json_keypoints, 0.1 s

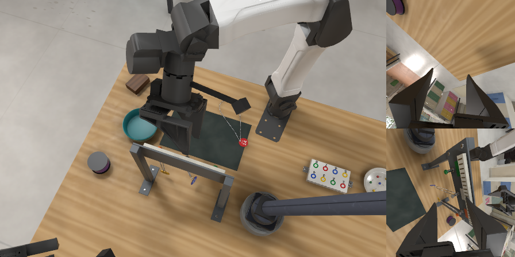R 200 -31 211, -13 58 -81, -4 81 58, 65. L 341 297 124, 42 -5 -91, -55 78 -30, 75. Camera 83 187 842, 18 -36 -92, -90 -44 -1
{"right": {"points": [216.2, -100.0, 307.5, 201.9, -65.6, 185.7, 198.3, 3.7, 235.6]}, "left": {"points": [290.5, 302.6, 233.2, 314.5, 334.0, 110.3, 366.9, 259.9, 138.4]}}

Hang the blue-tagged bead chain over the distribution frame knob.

{"right": {"points": [217.7, -135.3, 321.2, 209.0, -100.4, 197.3, 202.9, -25.4, 255.2]}, "left": {"points": [290.5, 302.5, 233.2, 314.5, 333.9, 110.3, 366.9, 259.8, 138.4]}}
